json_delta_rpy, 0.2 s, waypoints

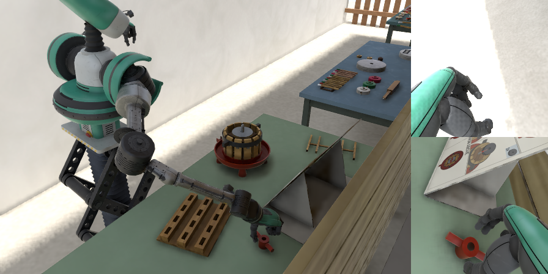R 116 -692 813, 1 0 -100, 95 -30 1, 55, tips 15 12 124, 23 82 126, 6 82 125, -10 40 66, -22 39 59. L 482 467 1154, -1 -1 -100, -94 -34 1, 22, tips 15 -21 124, 15 -73 125, 7 -43 74, -10 -40 66, -21 -39 59. Base. Camera -599 -1152 1695, 61 61 -52, 69 -72 -3

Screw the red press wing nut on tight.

{"right": {"position": {"x": 0.3, "y": 1.0, "z": -14.2}, "rotation": {"roll": 0.0, "pitch": 0.0, "yaw": 0.5}, "thumb": {"thumb_x": 0.2, "thumb_y": -0.2, "thumb_z": 0.1}, "index": {"index_x": 0.0, "index_y": 0.2, "index_z": 0.0}, "middle": {"middle_x": 0.0, "middle_y": 0.1, "middle_z": -0.3}, "ring": {"ring_x": -0.2, "ring_y": -0.1, "ring_z": -0.3}, "little": {"little_x": 0.4, "little_y": 0.1, "little_z": 0.5}}, "left": {"position": {"x": 0.1, "y": -0.1, "z": 0.0}, "thumb": {"thumb_x": 0.1, "thumb_y": 0.1, "thumb_z": 0.0}, "index": {"index_x": 0.0, "index_y": 0.8, "index_z": 0.0}, "middle": {"middle_x": 0.0, "middle_y": 0.0, "middle_z": 0.1}, "ring": {"ring_x": 0.0, "ring_y": 0.0, "ring_z": -0.5}, "little": {"little_x": -0.2, "little_y": 0.0, "little_z": -0.2}}}
